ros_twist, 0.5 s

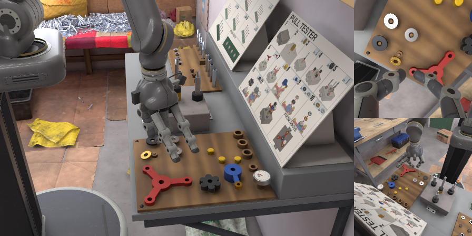R 385 -292 106, 0 -2 -100, 38 -92 2, 13, tips 0 -26 176, 30 124 157, 0 11 178, -30 125 157. Camera 220 -1124 716, 22 81 -55, 97 -26 0

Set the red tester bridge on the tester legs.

twist: {linear: {x: -0.002, y: -0.004, z: -0.002}, angular: {x: 0.00, y: 0.00, z: 0.00}}
gripper: {position: 0.017}
thumb: {thumb_x: 0.000, thumb_y: -0.004, thumb_z: 0.000}
index: {index_x: 0.000, index_y: 0.000, index_z: 0.000}
middle: {middle_x: 0.000, middle_y: 0.028, middle_z: 0.000}
ring: {ring_x: 0.000, ring_y: 0.000, ring_z: 0.000}
